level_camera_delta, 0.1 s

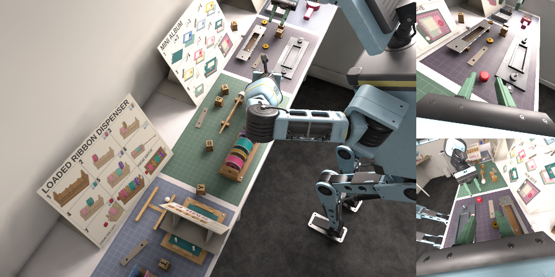R 286 1107 1337, -39 47 -80, -90 0 44, 42. L 230 1190 1112, 9 56 82, 99 1 -12, 43. Base. Camera 1235, -1 84 55, 100 1 0

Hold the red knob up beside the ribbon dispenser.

R500500501500500500500 L502519522499500500500 B500500500
